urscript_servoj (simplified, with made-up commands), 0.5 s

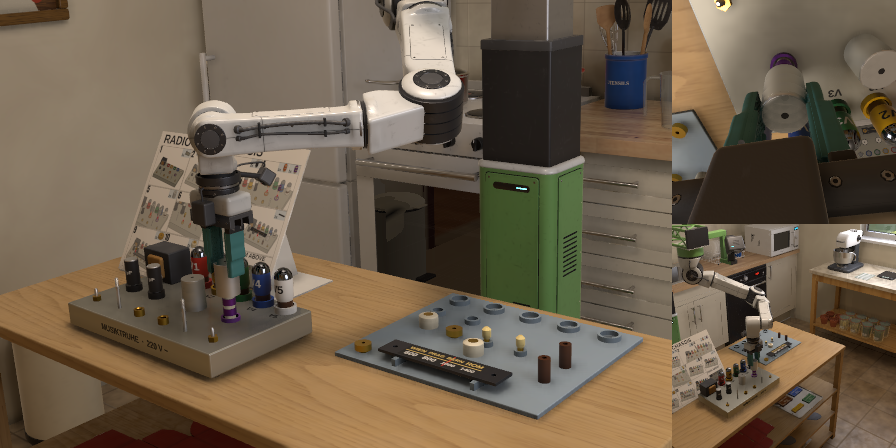R joints -47 67 91 91 -67 -90 -44, 804 -28 136, 0 0 -100, -2 -100 0, 38. Torso joints 518. Base. Camera 1753 1078 608, -71 -65 -27, -66 75 -5
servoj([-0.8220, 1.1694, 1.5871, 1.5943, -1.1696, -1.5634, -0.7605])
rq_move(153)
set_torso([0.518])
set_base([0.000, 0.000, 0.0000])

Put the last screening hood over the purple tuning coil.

servoj([-0.8229, 1.1124, 1.6216, 1.5426, -1.1127, -1.5112, -0.7288])
rq_move(174)
set_base([0.000, 0.000, 0.0002])
